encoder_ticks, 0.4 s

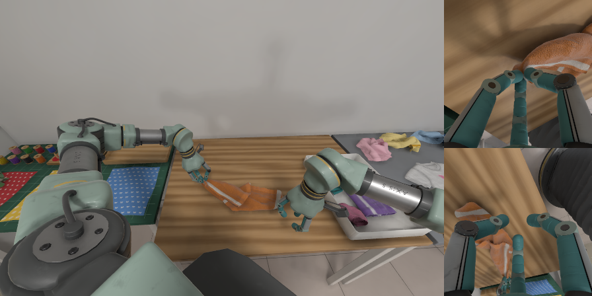R joints 85 11 -93 99 -127 100 78, 447 40 929, 1 7 -100, -94 34 1, 31, tips 0 -24 146, 20 12 147, -20 12 147. L joints 69 76 -90 99 -107 70 -45, 430 431 849, 11 -24 -97, 69 -68 25, 4, tips 0 19 147, 4 2 148, -6 1 148. Torso joints 393. Base. Head 37 39. Camera 94 55 1438, 62 47 -63, 61 -80 0
3017,2170,990,3178,602,3183,2936,31,0,-24,146,20,12,147,-20,12,147,2838,2914,1020,3173,836,2843,1538,4,0,19,147,4,2,148,-6,1,148,393,0,0,2048,2472,2493

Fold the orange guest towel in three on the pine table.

3017,2170,990,3178,602,3183,2936,31,0,-24,146,20,11,147,-20,12,147,2840,2914,1021,3172,836,2846,1537,19,0,2,138,-22,13,128,22,13,128,393,0,0,2048,2471,2493
